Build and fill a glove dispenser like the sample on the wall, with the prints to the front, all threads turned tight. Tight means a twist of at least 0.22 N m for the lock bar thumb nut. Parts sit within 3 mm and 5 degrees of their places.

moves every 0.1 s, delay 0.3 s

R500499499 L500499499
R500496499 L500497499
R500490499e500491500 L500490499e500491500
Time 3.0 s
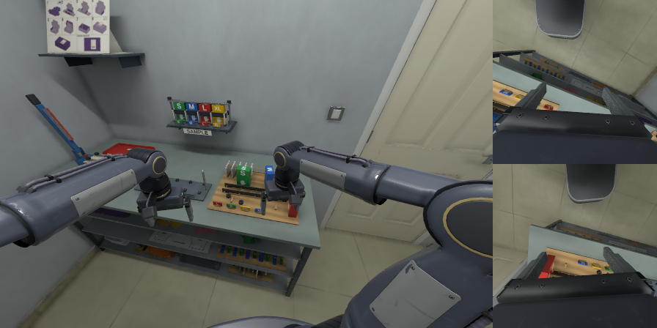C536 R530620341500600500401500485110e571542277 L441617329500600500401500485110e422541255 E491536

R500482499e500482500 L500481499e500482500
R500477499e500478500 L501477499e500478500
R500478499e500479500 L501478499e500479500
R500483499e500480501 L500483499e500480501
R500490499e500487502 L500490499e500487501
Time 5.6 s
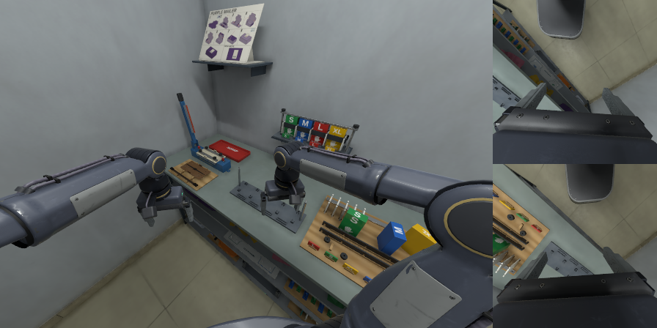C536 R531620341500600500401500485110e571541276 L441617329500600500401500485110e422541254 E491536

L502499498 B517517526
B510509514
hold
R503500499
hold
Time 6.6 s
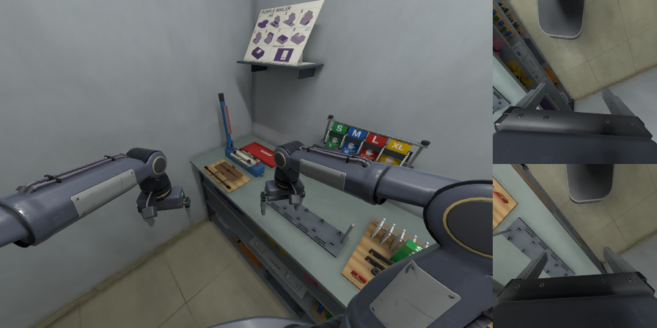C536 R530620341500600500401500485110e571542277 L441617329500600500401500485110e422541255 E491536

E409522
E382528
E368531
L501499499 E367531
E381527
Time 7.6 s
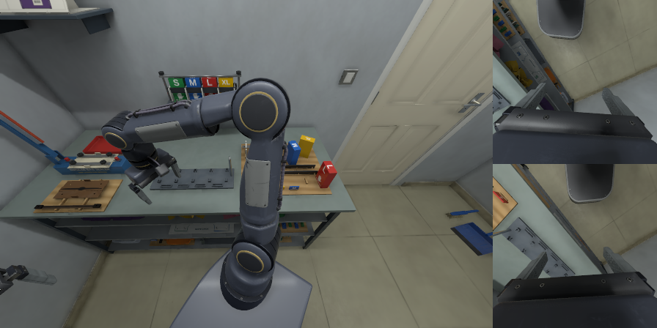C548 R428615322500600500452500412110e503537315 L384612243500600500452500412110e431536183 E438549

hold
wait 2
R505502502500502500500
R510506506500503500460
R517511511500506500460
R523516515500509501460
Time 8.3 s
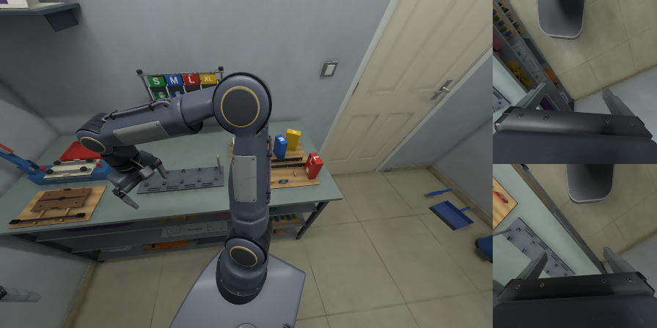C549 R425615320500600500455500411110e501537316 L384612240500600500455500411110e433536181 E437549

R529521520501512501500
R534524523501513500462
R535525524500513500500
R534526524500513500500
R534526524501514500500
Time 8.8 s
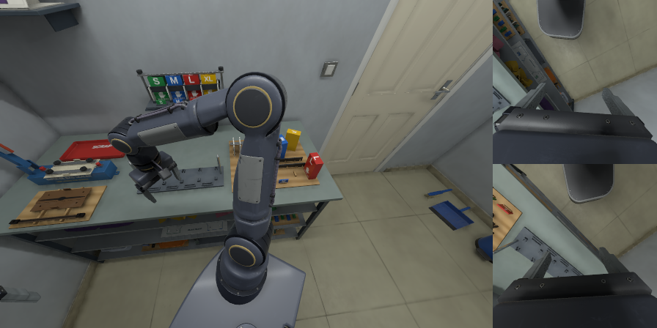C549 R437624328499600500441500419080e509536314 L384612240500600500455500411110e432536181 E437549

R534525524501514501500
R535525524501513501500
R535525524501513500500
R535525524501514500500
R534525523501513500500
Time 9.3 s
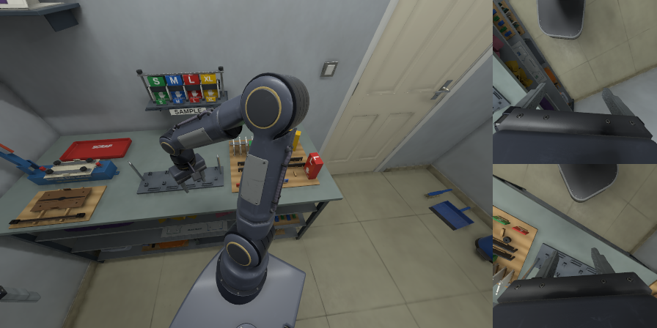C549 R455639342499600501422499437063e514536312 L383612240500600500455500411110e432536181 E437549

R535526524501514500500
R535526524501514500500
R535525524501514500500
R535525524501513500500
R534525524501513500500
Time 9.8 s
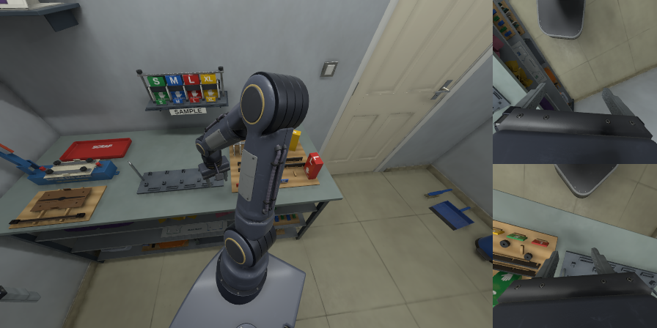C549 R474653355499600502409500459063e511537316 L383612240500600500455500411110e432536181 E437549

R532524522501513500500
R527522518501511500500
R520519514501508500500
R513514508500505500500
R507508504
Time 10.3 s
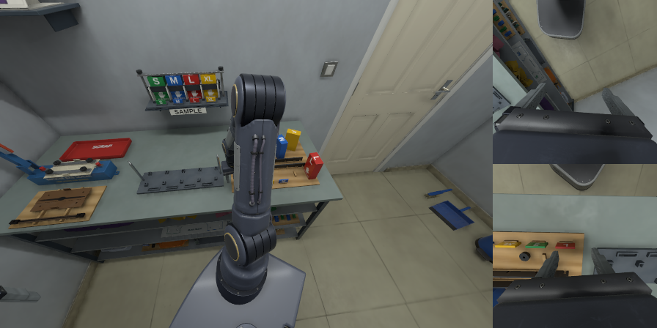C549 R492667368499600503401500483063e506543328 L383612240500600500455500411110e432536181 E437549

R502503501
R501500499501500500500
hold
hold
R500499499
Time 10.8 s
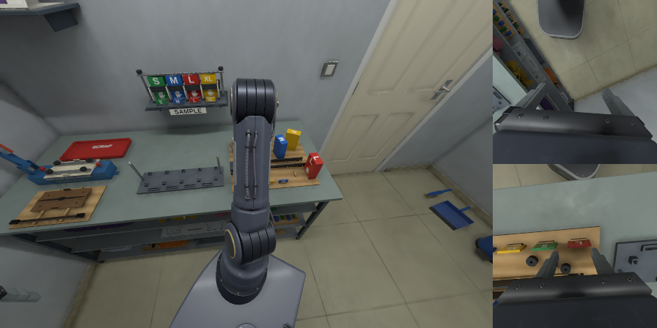C549 R496673371500600503401500489063e505546332 L383612240500600500455500411110e432536181 E437549

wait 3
R500498498
hold
R501499499
hold
hold
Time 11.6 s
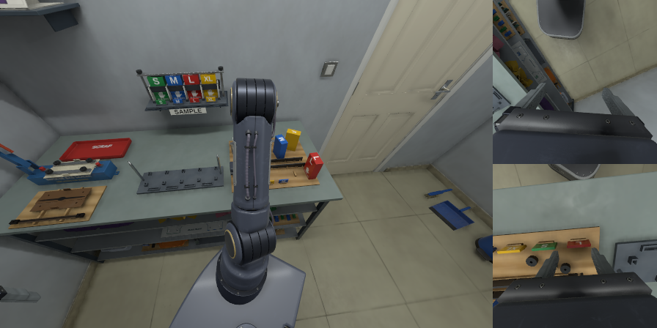C549 R496673371500600504401500489063e505545332 L383612240500600500455500411110e432536181 E437549

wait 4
R499500498
R498501496
R497504495
R496507495
R497511495
R498512495499500500460
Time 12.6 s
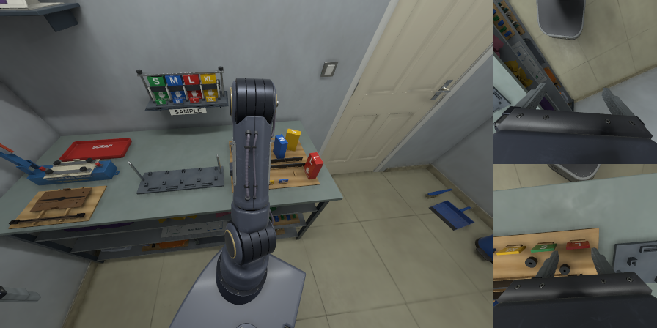C549 R495674370500600504401500489063e504546332 L383612240500600500455500411110e432536181 E437549

R499509497499501500460
R500505499500500500460
hold
R500500499501500500460
R500500499500500500460
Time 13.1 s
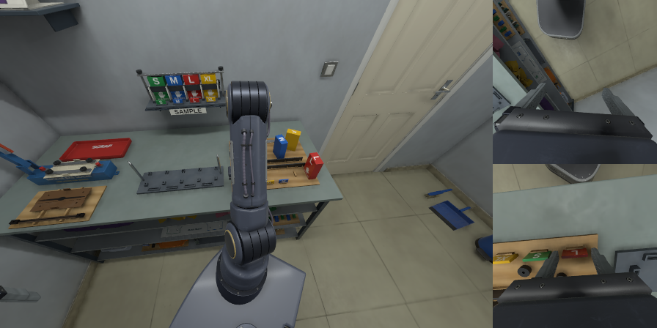C549 R494679369500600503401500490061e502549336 L383612240500600500455500411110e432536181 E437549

R501500499500500500490
R501500499500500500490
R501500499500500500490
hold
hold
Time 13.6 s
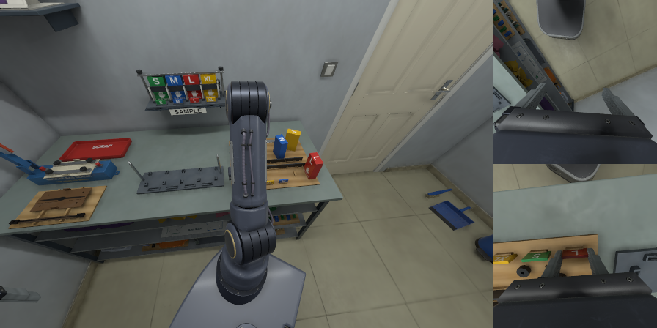C549 R494679369500600503401500490049e502549336 L383612240500600500455500411110e432536181 E437549

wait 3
R500494499
R500488499
R497481499
R492476498
R482477499500500501500
R471483499500500502500
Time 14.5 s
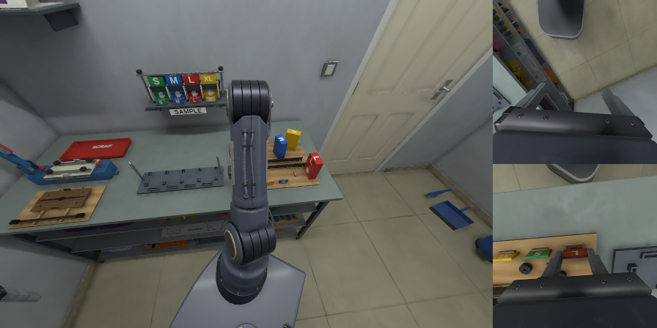C549 R493675369500600503401500490049e503546333 L383612240500600500455500411110e432536181 E437549

R462492499500500502500
R456498499500500502500
R452501498500500502500
R452502499500500503500
R452502499500500503500
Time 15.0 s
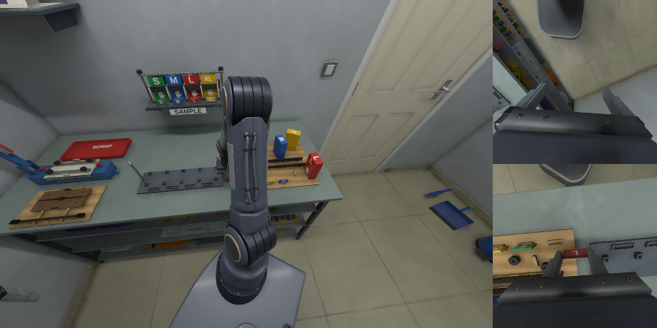C549 R476668368497600503401498490049e499544329 L383612240500600500455500411110e432536181 E437549

R452501498500499503500
R451501498500499503500
R452502498
R454502499500500502500
R456502499500500503500
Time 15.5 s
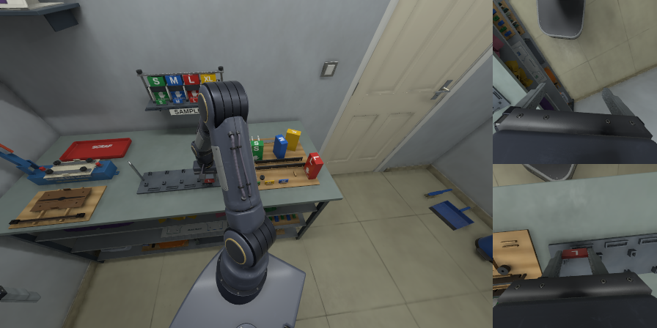C549 R450669368493600503401493489049e486548332 L384612240500600500455500411110e432536181 E437549

R464504499
R473505499500500502500
R484505499
R493504499
hold
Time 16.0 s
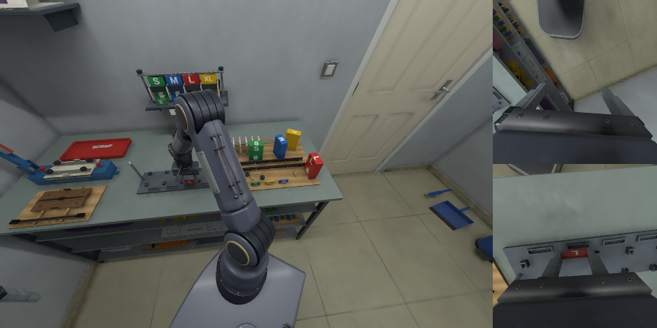C549 R428671368490599502401490489049e474554334 L384612240500600500455500411110e433536181 E437549

hold
hold
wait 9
R504500501
R506501502
R505504501
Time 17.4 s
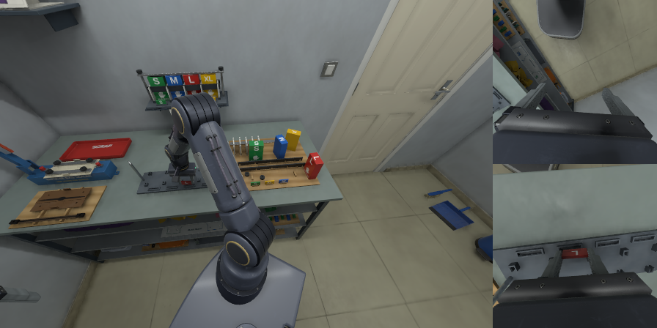C549 R426673368489599502401489489049e472555334 L384612240500600500455500411110e433536181 E437549

R502507499
R501507499
R501505499
R503502500
R505501500
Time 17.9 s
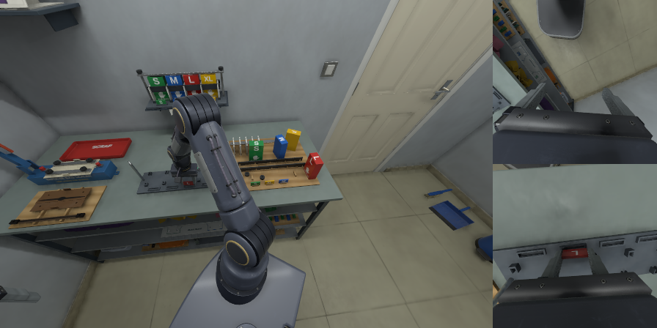C549 R428675368489599502401489489049e472556335 L384612240500600500455500411110e433536181 E437549

R503500500501500497500
R502501500501500494500
R501503500501500493500
R500504500501500493500
R500503500
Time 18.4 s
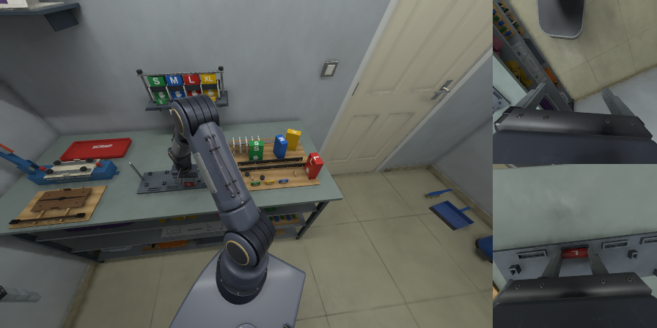C549 R428676369493600503401494489049e470557335 L384612240500600500455500411110e433536181 E437549

R500501500
hold
hold
hold
R500500500501500500510
hold
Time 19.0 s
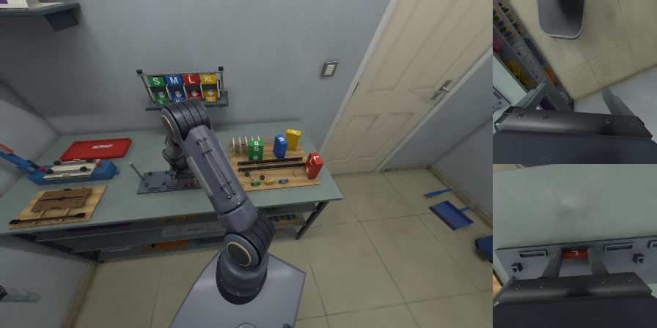C549 R428678369500600503401500489049e465558334 L384612240500600500455500411110e433536181 E437549

hold
hold
R501500499
hold
R501496499
R500490499
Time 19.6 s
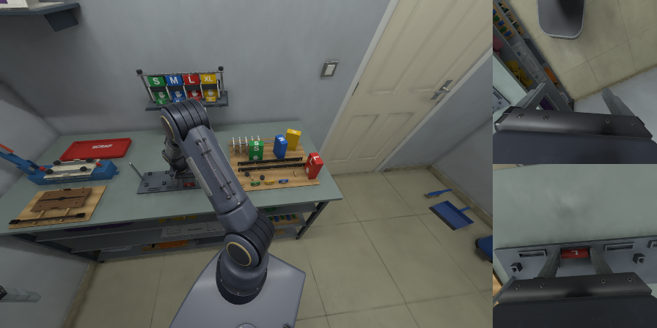C549 R428678369500600504401500489059e465558333 L384612240500600500455500411110e433536181 E437549

R504484498500500500505
R509478496
R518478493
R529482489
R539490487
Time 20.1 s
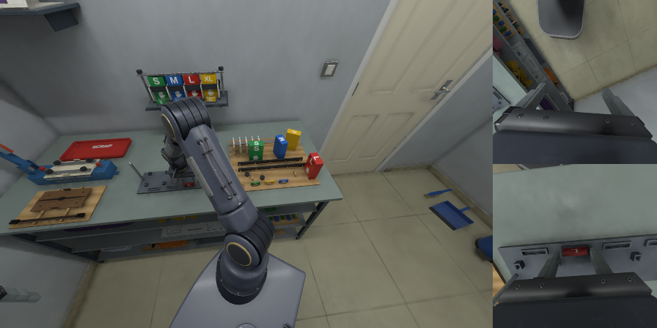C549 R429673368500600504401500489059e469554331 L384612240500600500455500411110e433536181 E437549

R547496486
R551500488
R552501490
R553500493
R553500496
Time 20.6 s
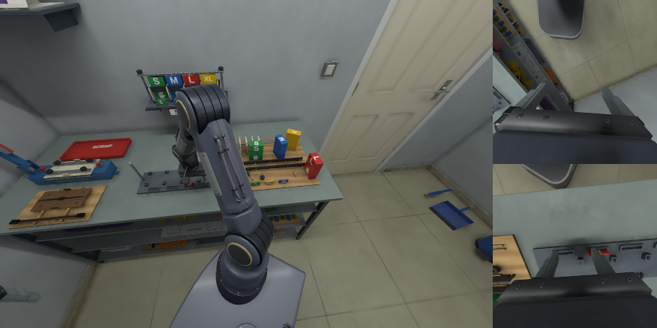C549 R448667362499600504401500489064e484545327 L384612240500600500455500411110e433536181 E437549

R553501500
R552501503
R552501507
R553500510
R550501513
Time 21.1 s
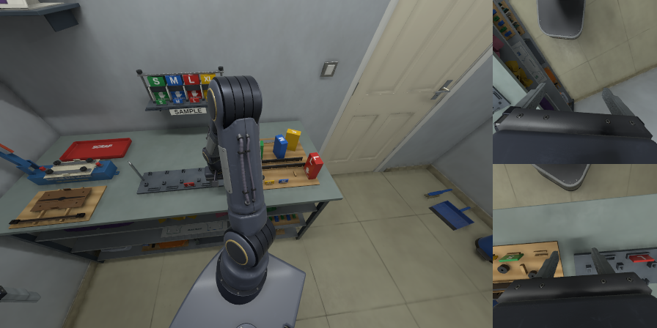C549 R477668360499600504401500489064e500541325 L383612240500600500455500411110e432536181 E437549

R549501515
R543502514
R536504513500500500500
R524505510
R514505505
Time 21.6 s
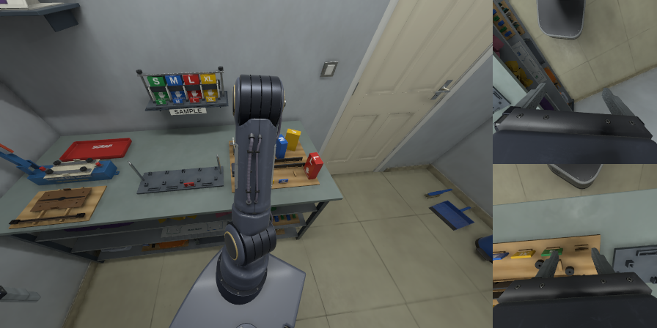C549 R504669367499600504401500489064e508542327 L383612240500600500455500411110e432536181 E437549

R506503502
R502501500
hold
hold
hold
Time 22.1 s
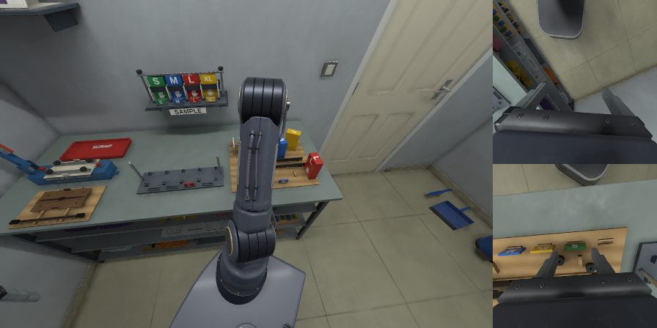C549 R513671371499600504401500489064e510545330 L383612240500600500455500411110e432536181 E437549

hold
R500499498
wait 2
R500500499
hold
R500499499
R500501499
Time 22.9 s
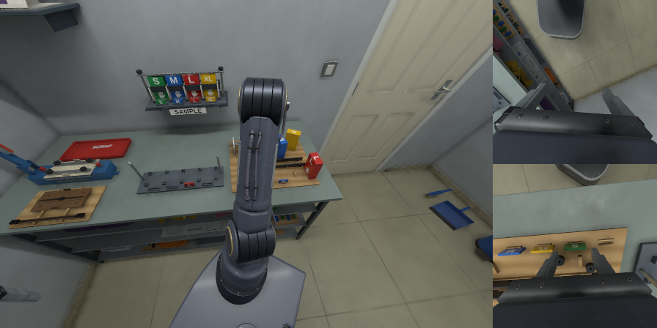C549 R513671371499600504401500489064e509544330 L383612240500600500455500411110e432536181 E437549

R501506499
R501511499500501500500
R500514499
R500514499500500500460
R501511499500500500460
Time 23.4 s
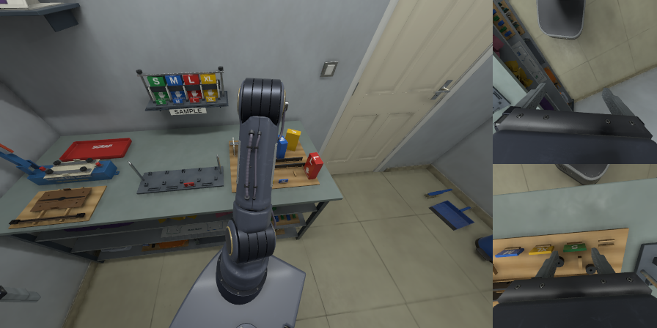C549 R513674371499600504401500490064e509546332 L383612240500600500455500411110e432536181 E437549

R501506499500500500460
hold
R500500499500500500460
R500500499500500500490
R500500499500500500490
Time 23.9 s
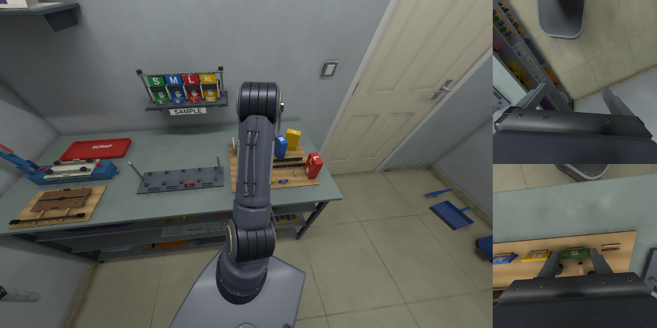C549 R513679371500600503401500490049e508549337 L383612240500600500455500411110e432536181 E437549

R501500499500500500490
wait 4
R500494499
R500487498
R497478496
R491474494
R481476490
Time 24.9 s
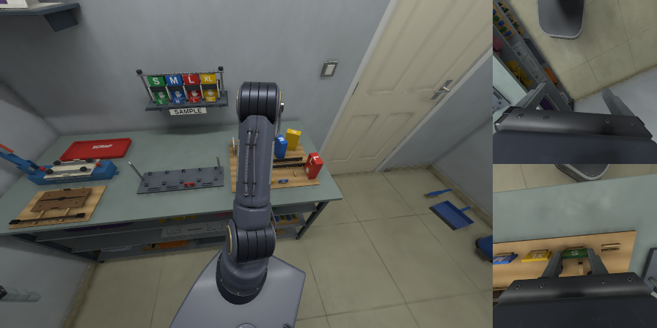C549 R513678371500600503401500490049e508548335 L383612240500600500455500411110e432536181 E437549

R472482486
R462490482500500501500
R455497480500500502500
R451500479
R449501480500500502500
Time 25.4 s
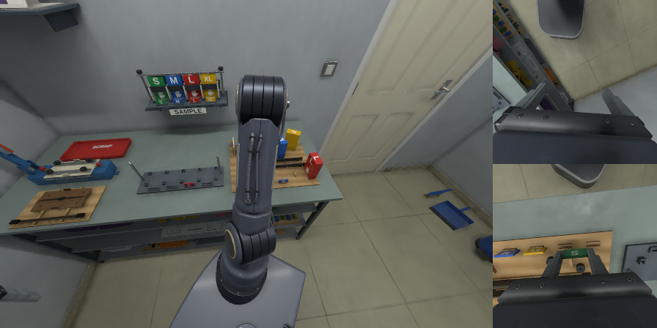C549 R502666366500600503401500490049e508540323 L383612240500600500455500411110e432536181 E437549

R449501483
R449501485500500502500
R448501487e478505506
R449501489499500502500e476506506
R449501492499500502500
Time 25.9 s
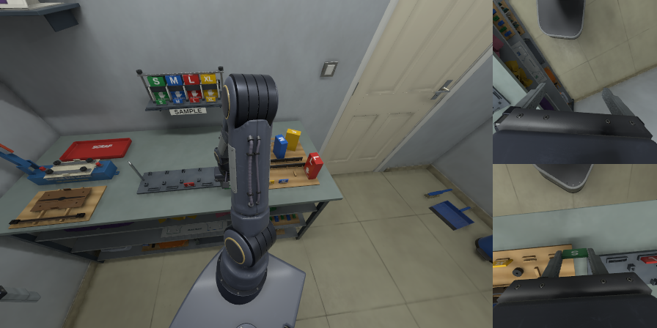C549 R475667356497600503401498490049e499540323 L383612240500600500455500411110e432536181 E437549

R447501494500500502500
R447501496
R448501498500500502500
R447501501
R447501503500500502500
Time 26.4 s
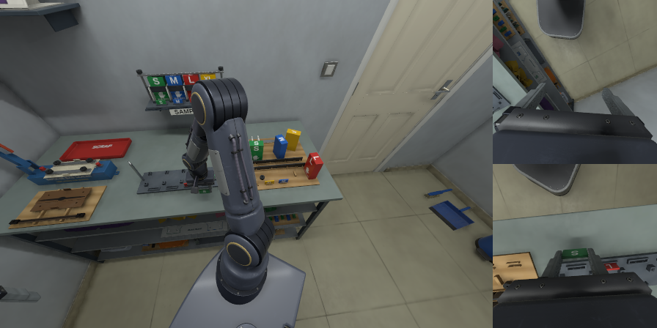C549 R446668352495600503401495490049e483544325 L384612240500600500455500411110e433536181 E437549

R448501506500500502500
R448501508500499502500
R448501510500499502500
R450501511
R450501513500500502500
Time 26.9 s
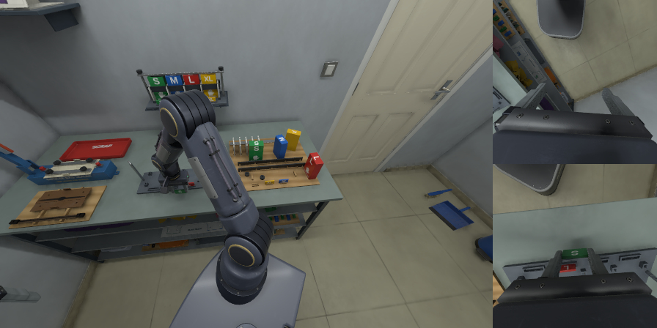C549 R417669354493600502401493489049e465553327 L384612240500600500455500411110e433536181 E437549

R452502514
R460504514501500502500
R470505511
R483504506
R491504503
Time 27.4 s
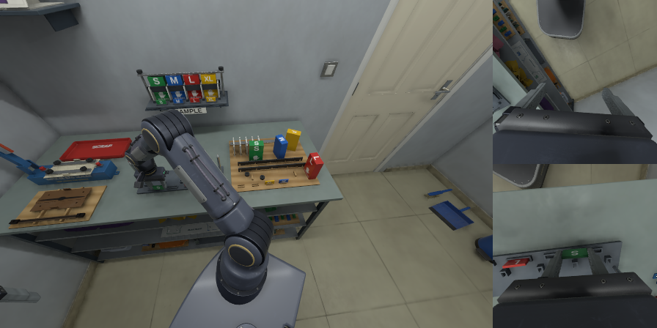C549 R390670361491600502401491489049e451568329 L384612240500600500455500411110e433536181 E437549

hold
hold
hold
hold
hold
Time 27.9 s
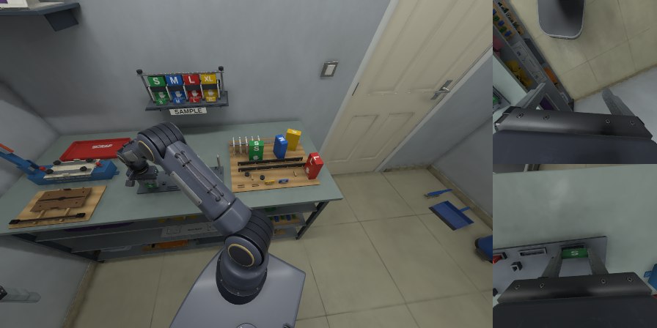C549 R383673363489599502401490489049e447572329 L384612239500600500455500411110e433536181 E437549

R501499501
hold
hold
R501499499
hold
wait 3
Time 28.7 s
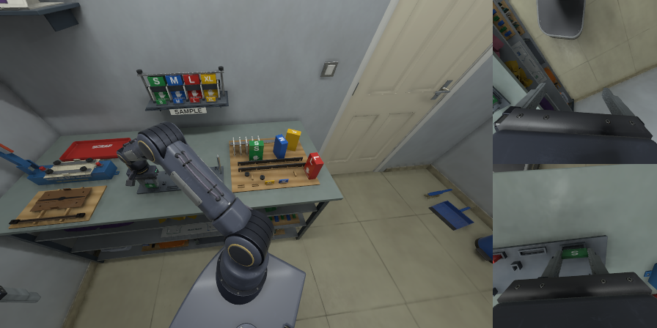C549 R383673363489599503401490489049e447572330 L384612240500600500455500411110e433536181 E437549

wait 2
R501504499
R501508499499501500500
R502507499
R502504500
R503502500
R504501500
R503500499501499498500
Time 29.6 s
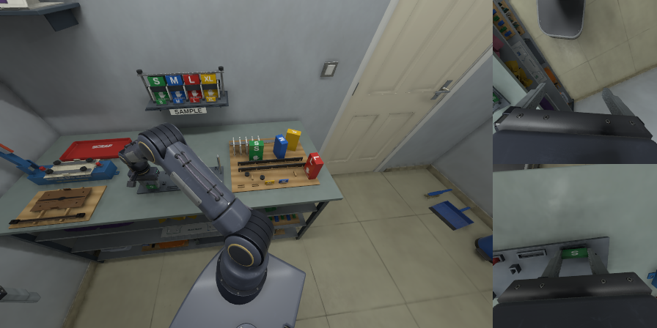C549 R383675363490599502401490490049e447574330 L384612239500600500455500411110e433536181 E437549

R502501499501500494500
R501503499501500492500
R501504499500500493500
R500503500500500496500
R500502500
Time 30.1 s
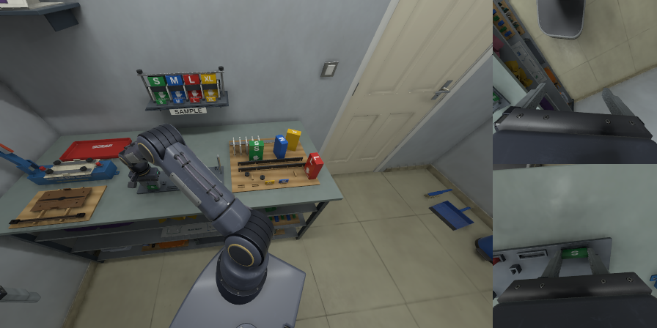C549 R384676363495600503401495490049e444576329 L384612240500600500455500411110e433536181 E437549

hold
hold
hold
R501500500500500500510
hold
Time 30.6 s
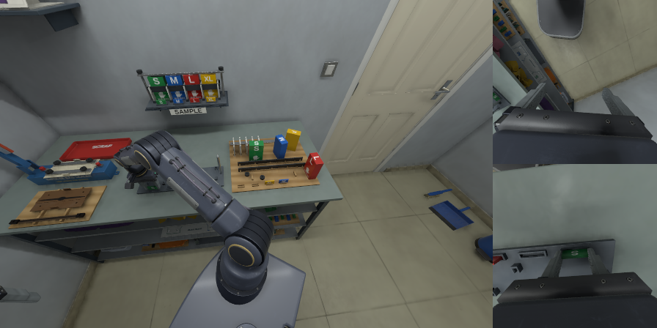C549 R383678364500600503401500489049e442578329 L384612240500600500455500411110e433536181 E437549

hold
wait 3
R500495499
R501490499
R503482499
R506475498
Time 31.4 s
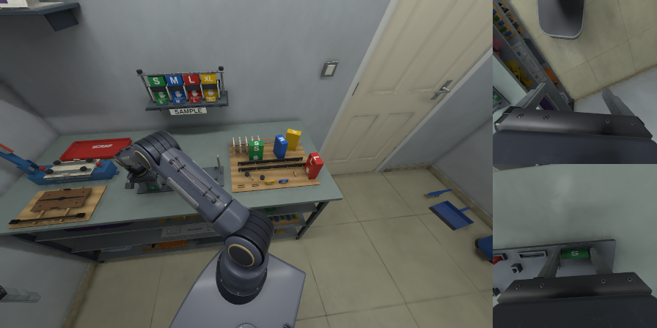C549 R383678364500600503401500489059e442578328 L384612240500600500455500411110e433536181 E437549

R513473495500500500505
R524477491
R534484488
R543493486
R549499485
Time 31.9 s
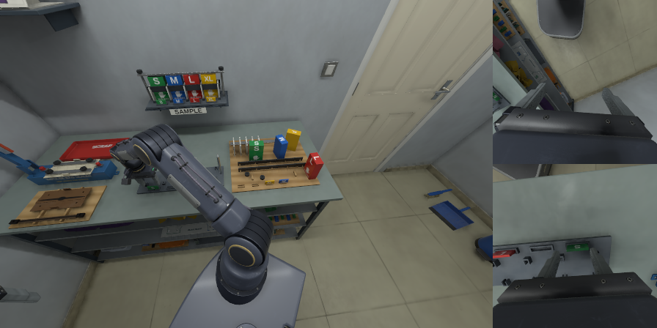C549 R388667362500600503401500489059e449567326 L384612239500600500455500411110e433536181 E437549

R551500486e531475499
R552501487
R553501488
R553501490
R552501493
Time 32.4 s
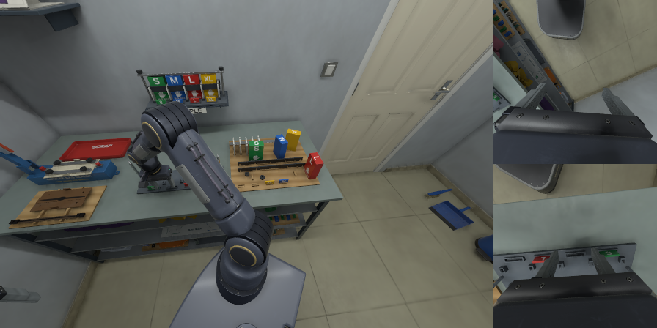C549 R412664355499600503401500489064e465552325 L384612240500600500455500411110e433536181 E437549

R552501495
R553501496
R554501497
R552501500
R552502502
